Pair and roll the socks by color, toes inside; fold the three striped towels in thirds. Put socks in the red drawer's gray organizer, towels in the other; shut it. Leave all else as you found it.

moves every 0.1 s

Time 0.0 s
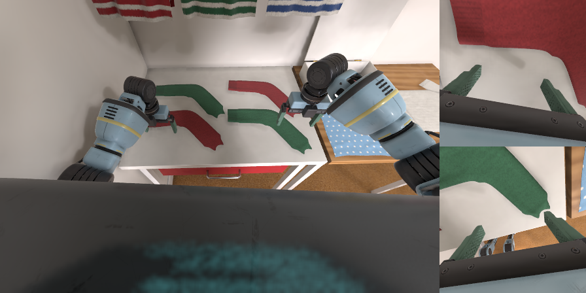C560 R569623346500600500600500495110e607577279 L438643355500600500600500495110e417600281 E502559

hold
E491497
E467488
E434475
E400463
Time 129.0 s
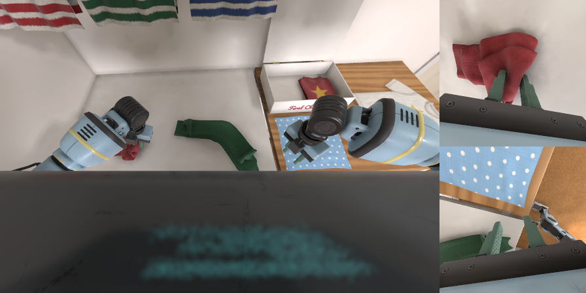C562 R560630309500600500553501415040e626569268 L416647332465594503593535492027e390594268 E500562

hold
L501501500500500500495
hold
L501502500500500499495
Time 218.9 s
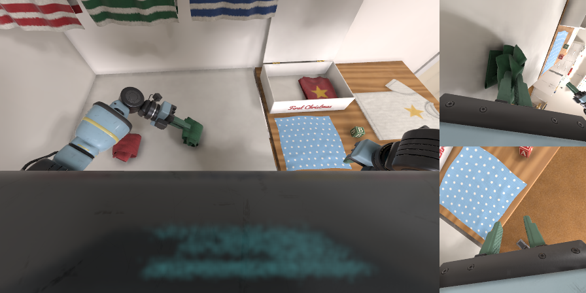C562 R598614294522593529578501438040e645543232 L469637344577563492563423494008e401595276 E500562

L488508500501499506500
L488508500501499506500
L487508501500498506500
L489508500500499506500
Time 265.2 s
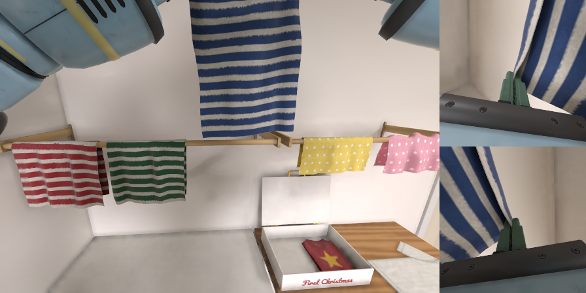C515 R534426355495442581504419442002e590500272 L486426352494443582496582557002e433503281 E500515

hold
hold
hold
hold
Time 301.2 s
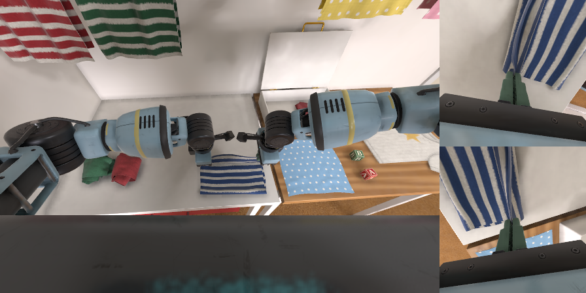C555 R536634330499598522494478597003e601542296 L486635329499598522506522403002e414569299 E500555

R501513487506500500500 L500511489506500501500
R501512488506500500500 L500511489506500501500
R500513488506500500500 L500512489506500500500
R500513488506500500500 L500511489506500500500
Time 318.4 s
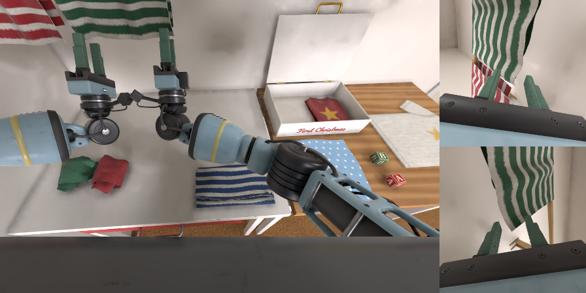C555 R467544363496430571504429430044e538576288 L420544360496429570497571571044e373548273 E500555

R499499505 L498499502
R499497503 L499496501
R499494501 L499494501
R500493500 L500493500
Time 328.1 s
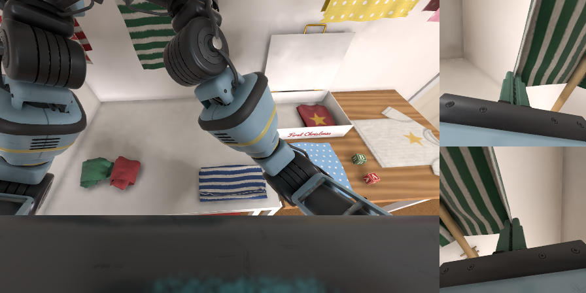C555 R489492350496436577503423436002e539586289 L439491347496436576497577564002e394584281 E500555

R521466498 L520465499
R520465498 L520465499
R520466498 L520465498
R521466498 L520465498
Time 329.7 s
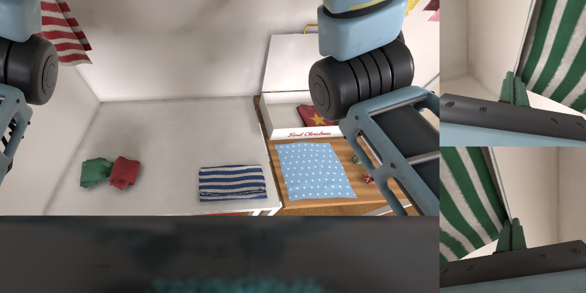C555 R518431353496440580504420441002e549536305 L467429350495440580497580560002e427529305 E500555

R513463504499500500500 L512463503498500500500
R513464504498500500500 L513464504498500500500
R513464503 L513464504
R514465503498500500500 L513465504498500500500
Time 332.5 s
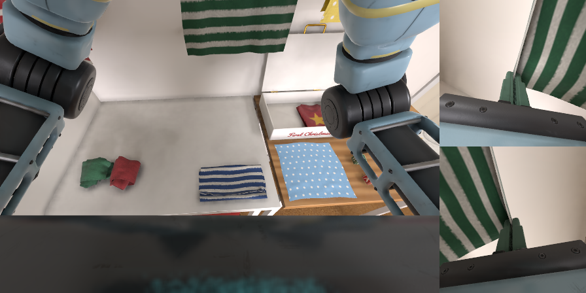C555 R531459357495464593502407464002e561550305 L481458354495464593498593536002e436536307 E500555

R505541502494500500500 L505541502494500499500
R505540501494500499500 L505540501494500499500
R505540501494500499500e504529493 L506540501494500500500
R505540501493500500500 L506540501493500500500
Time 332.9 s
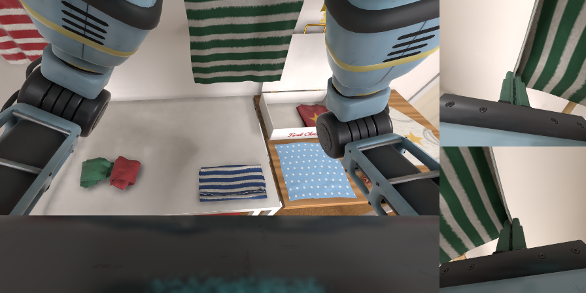C555 R534477357494472596502404472002e563562303 L483475355495472596498596528002e435547307 E500555

R503541503490500500500 L503541503490500499500
R501542505488500499500 L501542505488500499500
R500543506487500499500 L500543505487500499500
R500544506486500499500 L500544505487500499500
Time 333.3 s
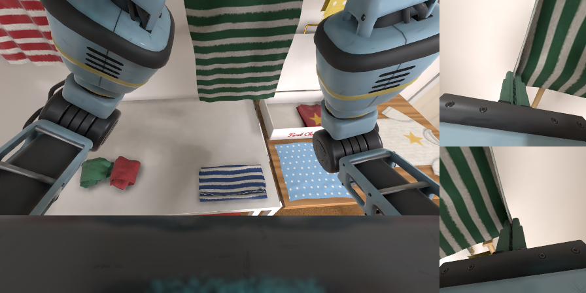C555 R534495359494489599501401489002e565572300 L484494356495489599500599511002e436556305 E500555

R500543505486500499500 L500543505486500499500
R500543505486500499500 L500543506486500499500
R500543505486500499500e498516492 L500542505486499499500
R500543504487500499500 L500543504486499499500
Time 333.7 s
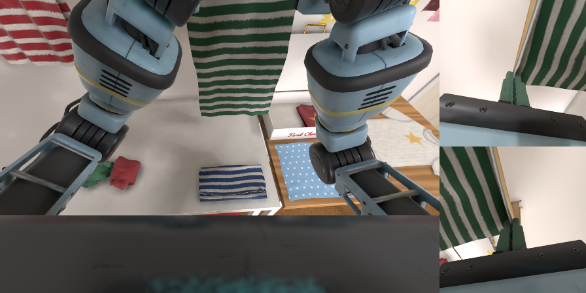C555 R534514361494509599500400509002e565579296 L484512359494509599501600491002e437564303 E500555

R500542504487500499500 L500543504487500499500
R500543504486500499500 L500544504487500499500
R500543504486500499500 L500543504486500499500
R500543504486500499500 L500543504486500499500
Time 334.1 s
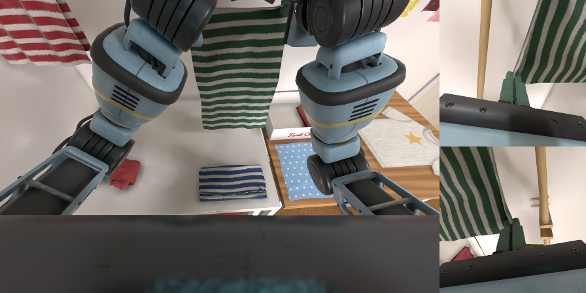C555 R534532363494529596498404529002e565585293 L484531360495529596502596471002e438572301 E500555

R500542504487500499500 L500543504487500500500
R500539504488500499500e497512492 L500540503488500500500
R500525502492500500500 L500525502492500499500
hold
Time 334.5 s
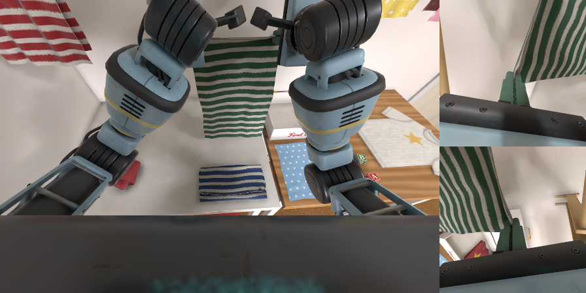C555 R534545364494542590498409542002e565590289 L484544361495542591503591458002e438578298 E500555

L500500500499500500500
hold
L500500500
hold
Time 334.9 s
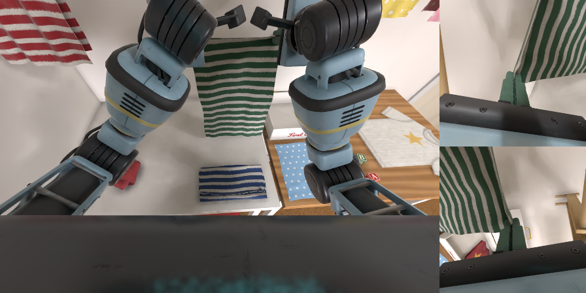C555 R534545364494542590498409542002e565590289 L484544362495543590502590457002e438578298 E500555

R500500500 Le495497502
Le486489505
Le477480508
Le474475509
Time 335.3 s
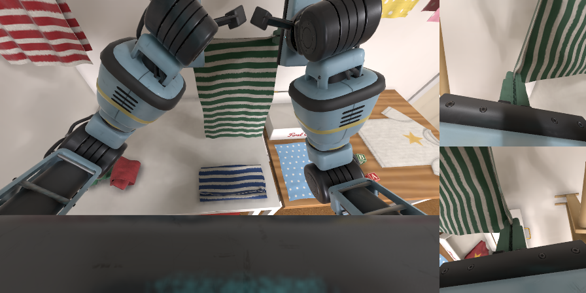C555 R534545364494542591498409542002e565590290 L484544362494542591502591458002e433574300 E500555

Le474473509
L500499500e475471507
Le477469506
Le479468504
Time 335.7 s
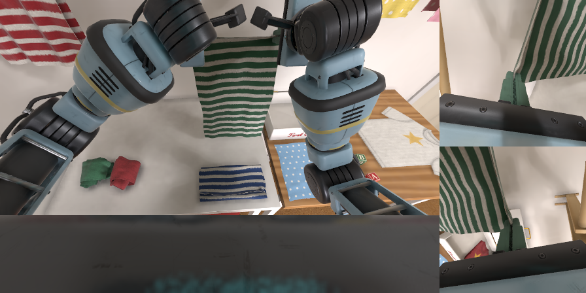C555 R534545364494542591498409542002e565590290 L484544361495542591502591458002e422561303 E500555

Le481468503
Le483466502
L500500501e486466501
Le487465499
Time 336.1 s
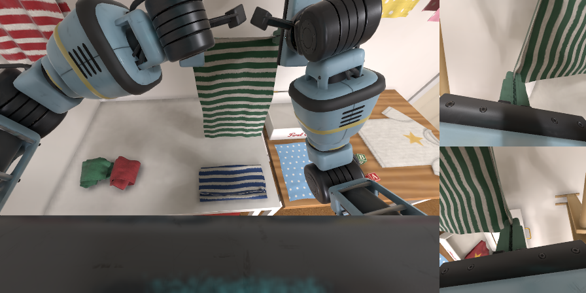C555 R534545364494542590498409542002e565590289 L484544362494542590502591458002e415547304 E500555

L500499500e487464497
L500499499500501499500e490464496
Le493464495
L500500500500500500500e497465495
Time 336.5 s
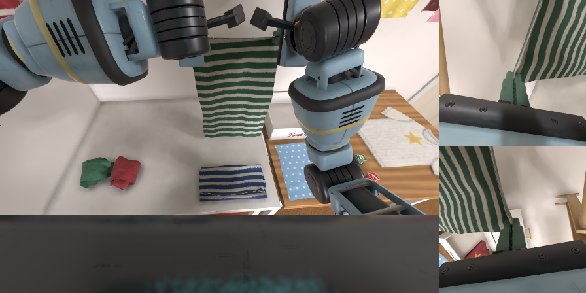C555 R534546364494542590498409542002e565590289 L484544362495542590503591458002e411532303 E500555

Le498462493
R500504499499500499500 L500504499499500500500e499469493
R499513496496500499500 L499512496496500500500e499485496
R499523493494500500500 L498523493493500500500
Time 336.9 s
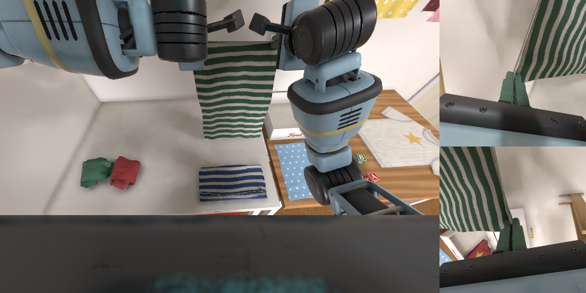C555 R534548363495544590497410544002e565591289 L484547361495544590502590456002e411520300 E500555

R499524490493500500500 L499524490493500499500
R500519487493500499500 L501519486493500499500
R500519485492500499500 L501519484493500500500
R500520484492500500500 L501519484493500500500
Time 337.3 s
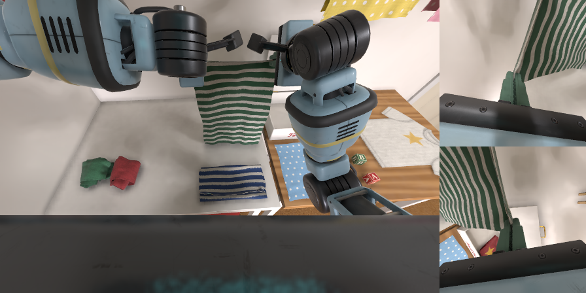C555 R534558357495555584497416554002e565595286 L483557354495554584503584446002e410523301 E500555

R500519483493500500500 L501519484493500499500e498502500
R501518482493500499500 L501519483493500499500e501499500
R502518482493500499500 L501518482493500500500e500499500
R501518482493500500500 L501519482493500500500
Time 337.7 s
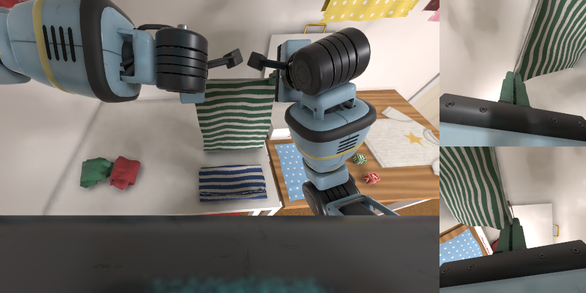C555 R534566349495563578496422562002e565598282 L484565347496562578503578438002e410524301 E500555

R501518482493500500500e507506493 L502518482493500500500
R500518483493500499500e534495501 L501519482492500500500
R501518483493500499500e556482507 L502518482493500499500
R503519482493500500500e552480505 L502519482493500499500
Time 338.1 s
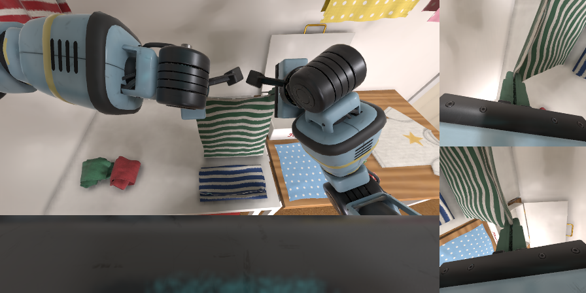C555 R535574342497570572496428570002e578597282 L484573339496570571504571430002e410527302 E500555

R502519481492500500500e538485501 L502519482493500500500
R501518481492500500500e529487500 L501518482493500500500
R501517482493500500500e524490499 L501518482493500499500
R501518482493500500500e519493497 L501519482493500499500
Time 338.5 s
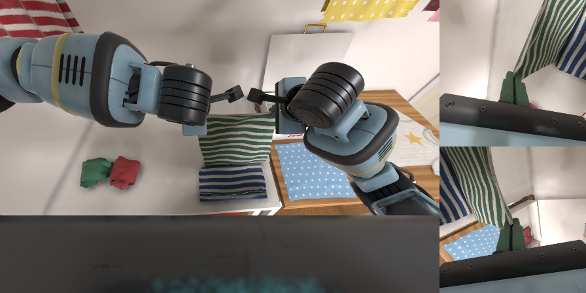C555 R535582334496577564496436577002e592591281 L485581331497577564504564423002e411530302 E500555

R501518482493499499500e516494497 L501518482493500500500
R501518482493499499500e514495496 L501518481493500500500
R502520481491500500500e513495497 L501520480491500499500
R501519480490500500500e512494497 L502520480490500499500
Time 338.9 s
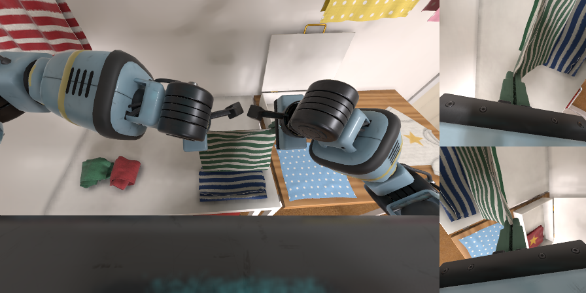C555 R536590325497584555496445584002e598589280 L485589323497584554505554416002e411534303 E500555

R501520480490500499500e510496497 L501521480490500499500
R501520480490500499500e508498496 L501520481490500500500
R501521480489500499500e507501495 L501521481490500500500
R501520481489500499500e506501495 L502520480490500499500
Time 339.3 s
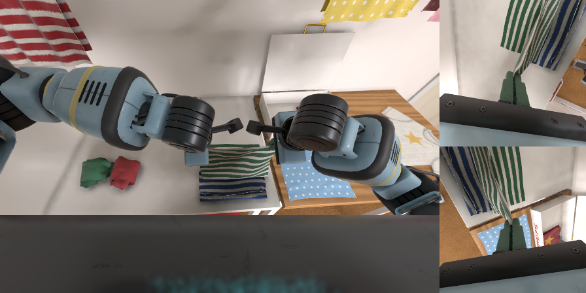C555 R536599317498591542495458591002e602588278 L486598315497591542505542409002e411540303 E500555

R501520480490500500500e508499496 L502520480490500499500
R501520480490500500500e510496496 L501520480490500499500
R502519480490500499500e510494497 L501520480490500499500
R501518480490500499500e510493498 L501519480490500499500
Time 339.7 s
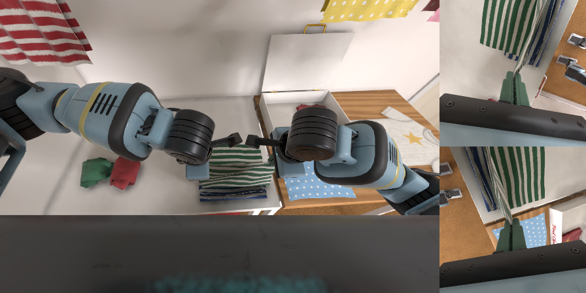C555 R537607308499596528495472596002e605587277 L486606306499596528505528404002e411546303 E500555

R501520480489500500500e510494498 L501521480490500500500
R501520480490500500500e509495498 L501520480490500500500
R502520480490500499500e508494498 L502520480490500499500e499522497
R501519480490500499500e507494498 L502519480490500499500e499523496
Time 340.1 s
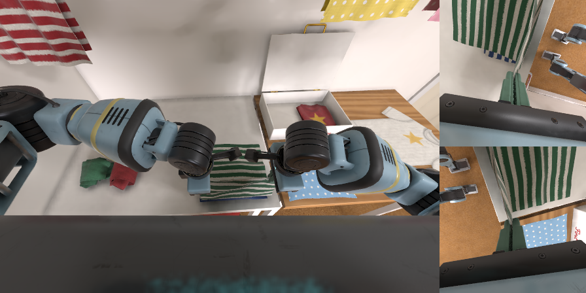C555 R537616299500599513495487599002e609584275 L487615297499599513505513401002e411553302 E500555

R501518480490500500500e507493498 L501519480490500499500
R501517482491500500500e506495499 L501517482491500499500
R501510490494500500500e503497500 L500510489
L500503497
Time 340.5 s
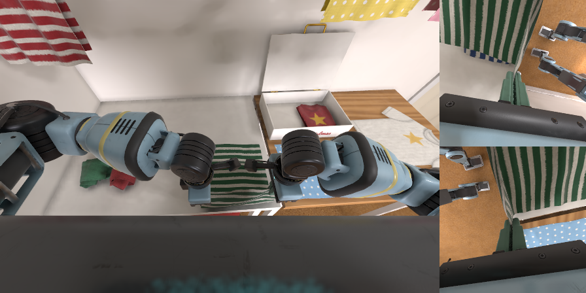C555 R537621294499600503495497600002e612582275 L487620291500600504506504400002e411560301 E500555

R500499500
hold
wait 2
R499490509505500500500e502487508 L499490509504500501500
R498481519510500500500e502479512 L499480519509500501500
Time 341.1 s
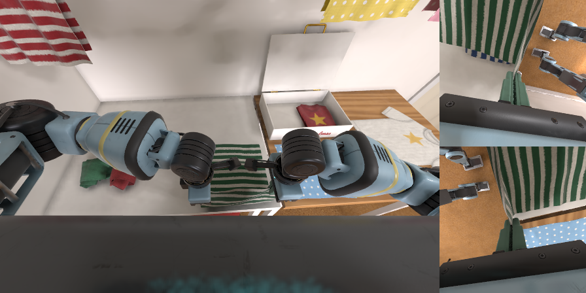C555 R537620295499600506495494600002e612580276 L487619293500600506506506400002e411558301 E500555

R499476523511499501500e501482510 L499476523511500501500
R498477522511499501500e500488508 L499476522511500501500
R499477522511500501500 L499476522511500501500
R498476522512500501500 L498475522512500501500
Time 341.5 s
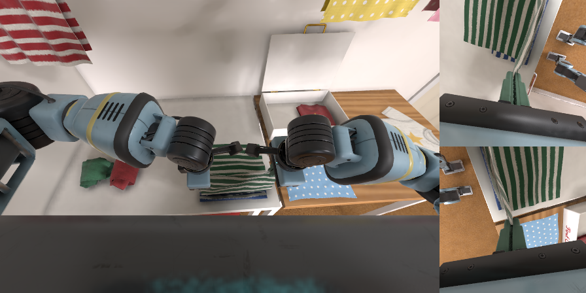C555 R537610305498597522494478597002e612573280 L486608302499597522505522403002e412550303 E500555

R499477522511500501500 L498476522512500501500
R499477522511500500500 L499476523512500500500
R499476522512500500500 L499476523511500500500
R498476522512500501500 L498476522511500501500
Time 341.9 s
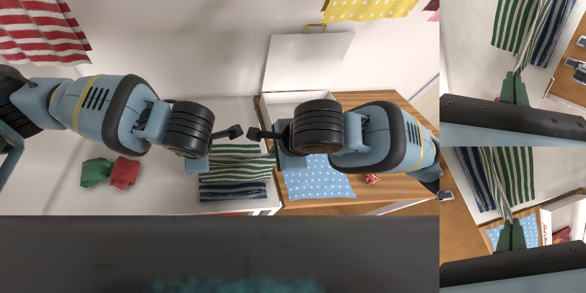C555 R536601313498593536494464593002e612569283 L486599311498593537505537407002e411544303 E500555

R498475522512500501500 L498475522512500501500
R499476522511500501500 L499475521512500501500
R499476522511500501500 L499475522512500501500
R499476522511501501500 L498475522511500501500e499483499
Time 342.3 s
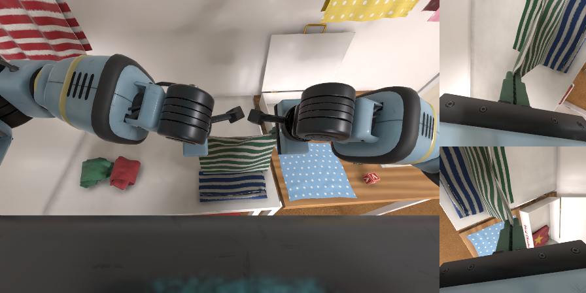C555 R536589324497585553495447584002e611565285 L485587321497584554504554416002e411537303 E500555

R498476522510500501500 L498476522510500501500e498483498
R498477522509500500500 L498477522509500500500
R498478522509500500500 L498477522508500500500
R498479522508500501500 L498478522508500501500
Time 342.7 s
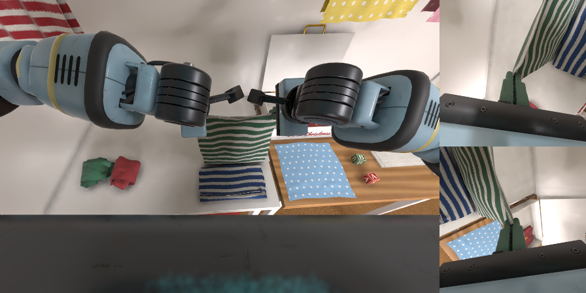C555 R535580334497576564496435576002e610561287 L485578331497576564504565424002e410532303 E500555

R498478522508500501500 L498476523508500501500
R499478522508500501500 L499476522508500500500
R498478522508500500500 L498477522508500500500
R498477522508500500500 L498477522508500501500
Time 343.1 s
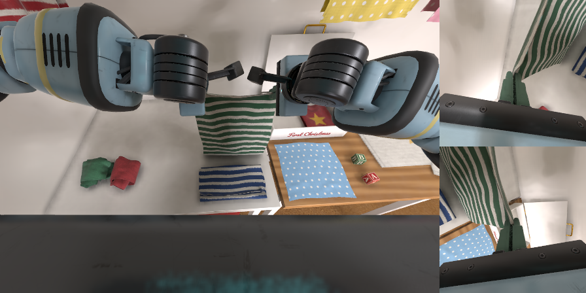C555 R534570343496568573496427568002e608558289 L484568341496568573504573432002e409527302 E500555

R498477522508500501500 L498477522508500501500
R498477522508500501500 L498476522508500500500
R498478522508500501500 L498476522508500500500e500490498
R498478522508500501500 L497477522509500501500e500489498
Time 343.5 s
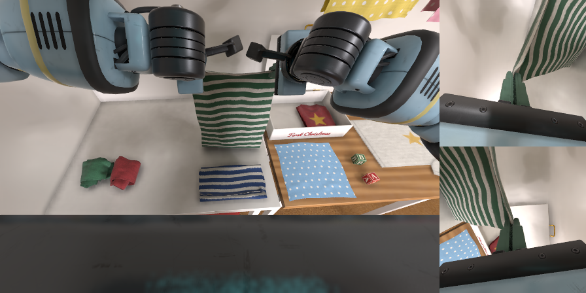C555 R534560353495560580497420559002e607554291 L483557350496560580504580440002e409523301 E500555

R497482524509500500500 L496480524509500501500e499493498
R496484526510500500500 L495483526509500500500e498496498
R495487527510500501500 L495485528510500500500
R495489526509500501500 L495488526509500501500
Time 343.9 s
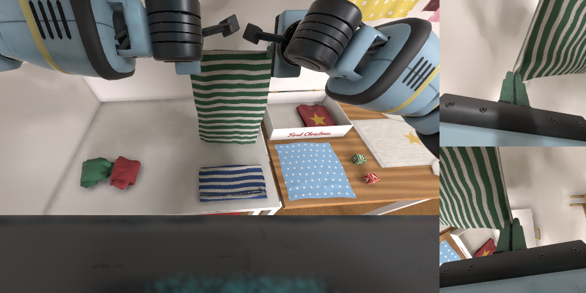C555 R532554362495550587497413550002e604553293 L482550360495550586503587450002e409521300 E500555

R497493516 L497491515506500501500
R499497505502500500500 L499496505
hold
hold
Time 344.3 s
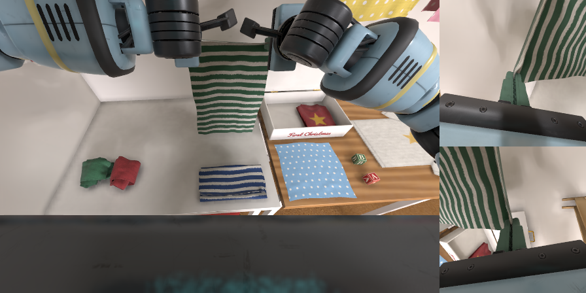C555 R531551368495544590497410544002e603553294 L481547366495544590502590457002e409521300 E500555

hold
hold
hold
hold
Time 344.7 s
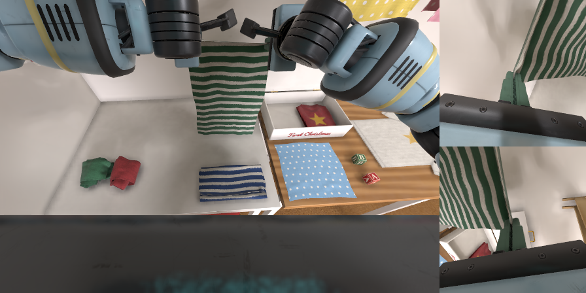C555 R531551368495544590498410544002e603553294 L481547365495544590502590456002e409521300 E500555

L500500499
hold
hold
hold
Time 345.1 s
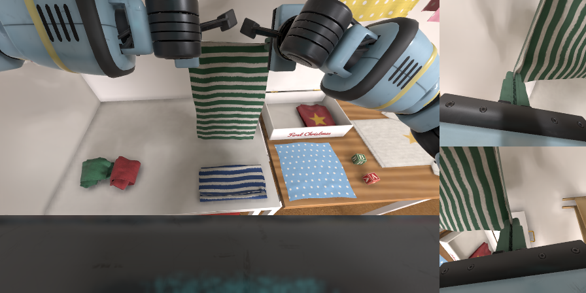C555 R531551368495544590498410544002e603553294 L481548365495544590502590456002e409521300 E500555

hold
R503507500499500500500 L503506499499500500500
R506514498498500500500 L506513498498500500500
R506519491496500500500 L506518491495500499500
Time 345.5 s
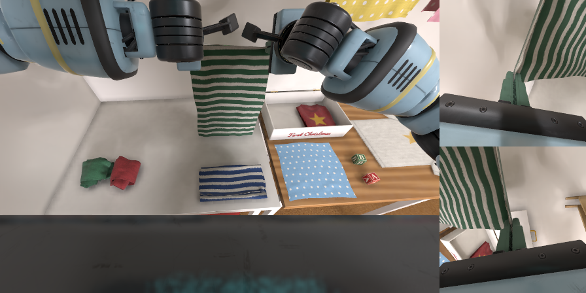C555 R533554368495546589498411546002e604555293 L482550365495545589502589455002e410522301 E500555

R503518484493500500500 L503519484493500499500
R501519480492500499500 L501520480492500499500
R501519479492500499500 L501520479492500500500
R501520480492500499500 L502519480492500500500
